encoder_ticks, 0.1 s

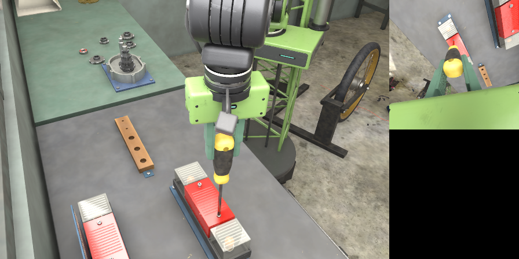R joints -13 48 60 0 72 -25, 1029 231 1177, 0 0 -100, 62 -78 0, 30. Torso joints 706. Base. Camera 1406 381 1566, -68 -36 -64, -47 88 0
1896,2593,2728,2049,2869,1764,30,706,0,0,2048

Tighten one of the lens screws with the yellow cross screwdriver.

1896,2594,2729,2049,2868,1787,21,706,0,0,2048
